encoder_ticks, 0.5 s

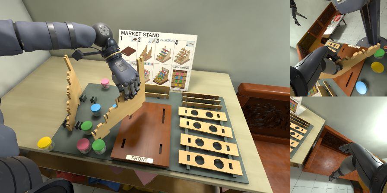R joints 39 118 -22 115 110 -63 14, 399 -457 1147, 0 0 -100, 100 0 0, 96, tips 15 -12 123, 21 106 124, 4 106 125, -13 107 122, -28 104 102. L joints 117 58 -123 98 -36 74 92, 441 237 991, -5 -5 -100, 39 92 -7, 4, tips 15 -36 125, 20 -55 126, 4 -55 125, -12 -54 122, -28 -53 108. Torso joints 661. Base. Head 22 46. Camera 125 30 1374, 64 26 -72, 38 -93 0
2492,3386,1801,3352,3295,1337,2207,96,15,-12,123,21,106,124,4,106,125,-13,107,122,-28,104,102,3377,2708,646,3168,1641,2893,3097,4,15,-36,125,20,-55,126,4,-55,125,-12,-54,122,-28,-53,108,661,0,0,2048,2299,2571

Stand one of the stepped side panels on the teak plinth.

2491,3385,1801,3352,3295,1337,2207,96,15,-12,123,21,106,124,4,106,125,-13,107,122,-28,104,102,3366,2899,621,3268,1612,2652,3242,0,15,-55,118,20,-42,121,4,-50,122,-13,-53,121,-28,-53,109,661,0,0,2048,2298,2571
